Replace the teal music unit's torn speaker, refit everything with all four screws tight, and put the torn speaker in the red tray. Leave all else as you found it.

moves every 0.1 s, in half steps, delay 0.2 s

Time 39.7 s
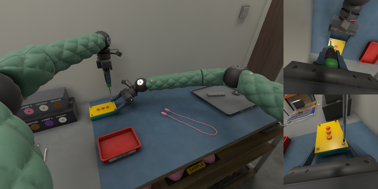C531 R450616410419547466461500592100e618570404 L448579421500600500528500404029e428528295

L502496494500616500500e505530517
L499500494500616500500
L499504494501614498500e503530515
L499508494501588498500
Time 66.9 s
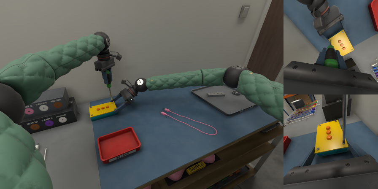C531 R450616410419547466461500592100e618570404 L448580420501600499468500405029e425535295

L497500498500384503500e516496512
L498500496500384503500
L498500496500386503500e516494512
L498500496500382503500
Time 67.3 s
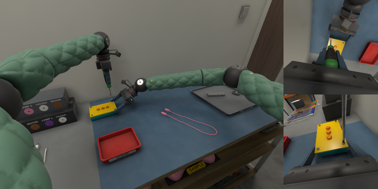C531 R450616410419547466461500592100e618570404 L448580420501600500548499412029e426531295

L498500496500382503500e519492515
L498500496500386503500
L498500496500384503500e520490516
L500500497500384503500
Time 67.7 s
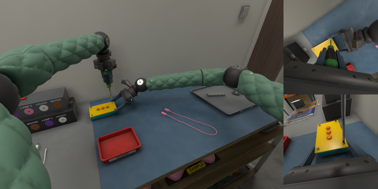C531 R450616410419547466461500592100e618570404 L448580420501600500597499476029e427527294

L500500497500384503500e522490515
L498500496499386502500
L498500496500386500500e522490515
L498500496499384502500
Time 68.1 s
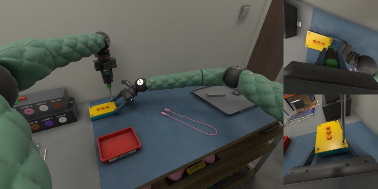C531 R450616410419547466461500592100e618570404 L448580420500600500583500555029e429523293

L501500496500384503500e525488517
L500500497499384502500
L500500497499384502500e526492518
L500500497499386502500
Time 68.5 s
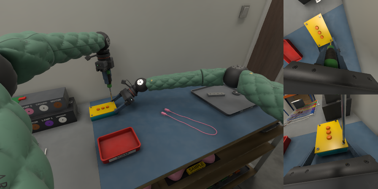C531 R450616410419547466461500592100e618570404 L448580420501600500515500599029e432518293

L500500497500392503500e528490520
L500500497502430501500
hold
L500500497500496500500
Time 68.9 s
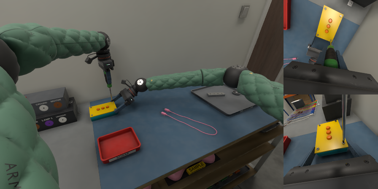C531 R450616410419547466461500592100e618570404 L448580420500600500442500581029e435512293

hold
hold
L501494496500540500500
L499488494500580500500e496534517
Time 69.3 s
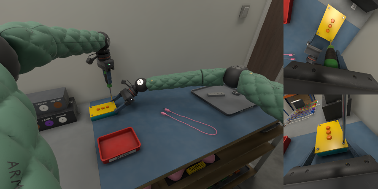C531 R450616410419547466461500592100e618570404 L448580420501600500437501578029e436511293

L498488496500604500500e495538519
L499490494500612500500e493540518
L499496494500618500500e491544518
L498496496500616500500
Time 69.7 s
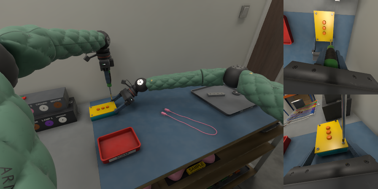C531 R450616410419547466461500592100e618570404 L448579420500600499489501599029e434514293

L498496496500618500500e494544521
L500498497500618500500
L500496497501618498500e498538519
L497498498500616500500
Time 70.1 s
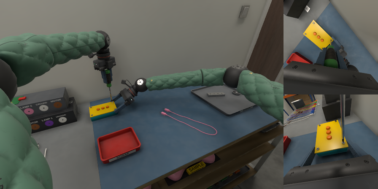C531 R450616410419547466461500592100e618570404 L448579420500600500567501575029e431519293

L497496498500614500500e502538520
L498496499500616500500
L500496497500616500500e502536520
L500498497500618500500e504532521
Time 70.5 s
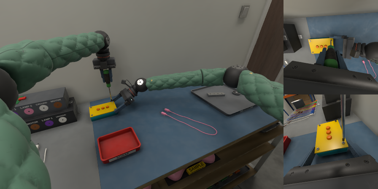C531 R450616410419547466461500592100e618570404 L447579420500600500600500501029e428524293

L500496497500618500500
L501498498500614500500e507534521
L500498500500616500500
L501494498500618500500e508530519
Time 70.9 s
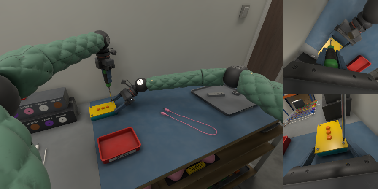C531 R450616410419547466461500592100e618570404 L447579420500600500567500426029e427529294

L500496497500618500500
L500496497500616500500e508528519
L501498498500616500500
L502496497501614498500e508526519
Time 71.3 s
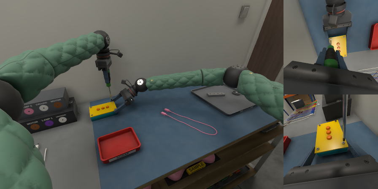C531 R450616410419547466461500592100e618570404 L447579420500600500489500401029e426532295

L501504496501616498500
L501508496500602500500e508528516
L500506497500530500500e510518516
L498502499500448500500
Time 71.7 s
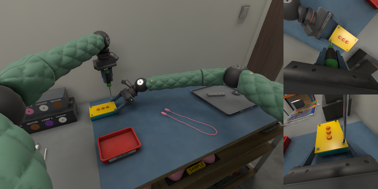C531 R450616410419547466461500592100e618570404 L448580420500600500420500440029e425536295

L497502498500406500500e513504516
L497502498502396501500
L498502496502394501500e511500512
L497502498502394501500
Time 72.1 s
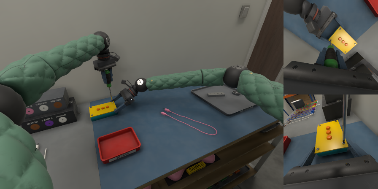C531 R450616410419547466461500592100e618570404 L448580420501600500444500417029e425536295

L497502498502394501500e514498514
L497502498502394501500
L500502497500394503500e516496512
L498500496500396503500
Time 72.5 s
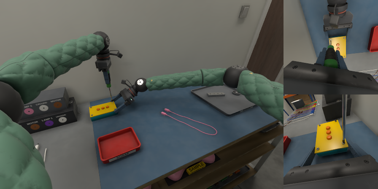C531 R450616410419547466461500592100e618570404 L448580420501600500514500401029e426533295

L500500497502392501500e514494511
L500498497503394500500
L500498497503392500500e514496511
L498498496502390501500
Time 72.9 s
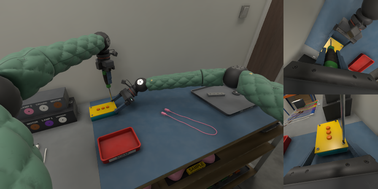C531 R450616410419547464460500592100e618570404 L448580420500600499576500435031e427530294

L501498496500390500500e519494515
L501498496500398500500
L501498496500434500500
L500496497500476500500
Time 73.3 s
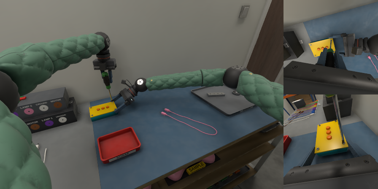C531 R450616410419547465460500592100e618571404 L448580420500600500600500505012e428526294

L500496497
hold
hold
L500496500
L498496503500500500540
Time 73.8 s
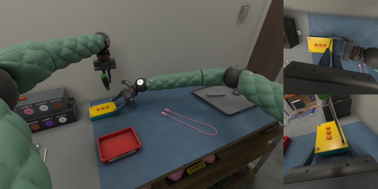C531 R450616410419547465461500592100e618570404 L448580420500600499597500524011e428525294

L493498502500500500540
L490498497500500500540
L488496493500500500524
L486496492
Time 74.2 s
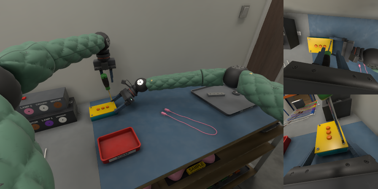C531 R450616410419547465461500592100e618570404 L447580421500600499597500524047e429525294

hold
L497498495503500500500
L503498490508506499500
L503498480516514500500
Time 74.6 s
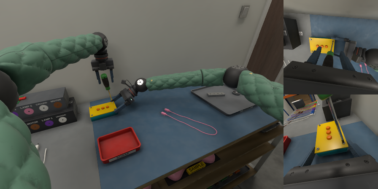C531 R450616410419547465461500592100e618570404 L445580420500600499597500524060e428525294

L506498474521520499500
L507498472522524497500
L505498478517540501500e472518478
L503496487511558506500e487520494
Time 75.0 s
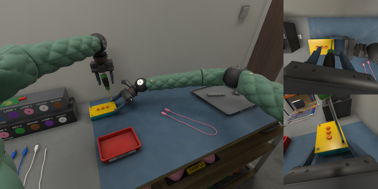C531 R450616410419547465461500592100e618570404 L446581416501599511599498513060e422525286

L503496492507572511500e493524505
L502500494506578512500e494530508
L501498493506580515500
L501496493508580516500
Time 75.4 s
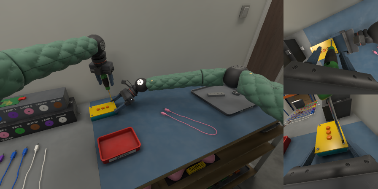C531 R450616410419547465461500592100e618570404 L447581414502598518597502477060e416527280

L502496491508580516500e492530507
L502498491506578515500e495524506
L502496494506564512500e498520509
L501496496504544508500
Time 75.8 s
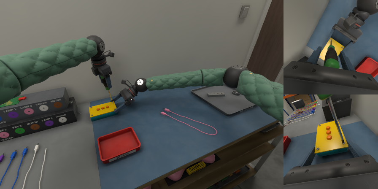C531 R450616410419547465461500592100e618570404 L447581413503598521562515423060e413531279

L501496496502526507500
hold
hold
hold
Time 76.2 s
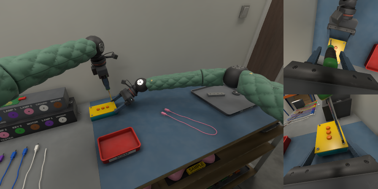C531 R450616410419547465461500592100e618570404 L447581413503597522537520409060e412532278

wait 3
L501498498
hold
L500498500
L500496500500500500460
L501496498499500502460
L501496496500500500460
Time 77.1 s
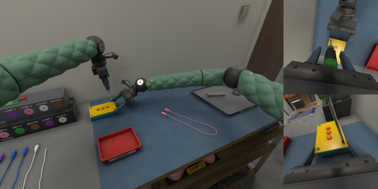C531 R450616410419547465461500592100e618570404 L447581413503597522537520409060e412532278

L500496497500500500460
L500498497500500500478
hold
hold
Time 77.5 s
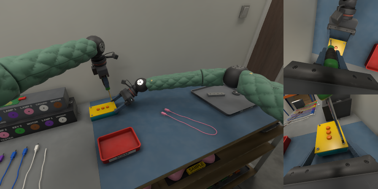C531 R450616410419547465461500592100e618570404 L447581413503598522537519409029e412532278

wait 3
L502496501497500500500
L501496506492500501500
L503496510489500501500
L503496512486500502500
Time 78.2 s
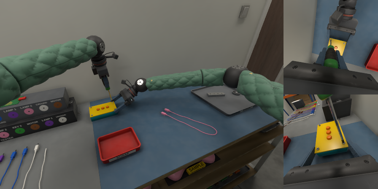C531 R450616410419547465461500592100e618570404 L447581413503598521537519409029e413532279

L503496515486500502500
L505496517485500503500
L503498515486500502500
L502498514487500500500
